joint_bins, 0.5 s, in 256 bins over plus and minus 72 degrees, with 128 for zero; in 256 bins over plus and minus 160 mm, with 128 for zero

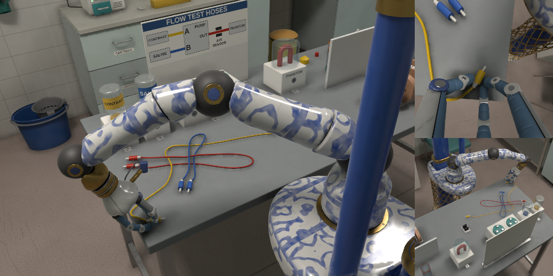R joints -47 62 30 60 -28 95 -87, 314 413 21, -15 -48 -87, -95 31 0, 16, tips 0 -28 146, 8 4 147, -10 6 149. Torso joints 500. Base. Camera -355 570 720, 74 -37 -57, -48 -87 -6

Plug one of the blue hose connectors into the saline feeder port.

135 118 128 126 138 137 138 25 128 127 129 128 128 128 136 125 124 128 128 128 128
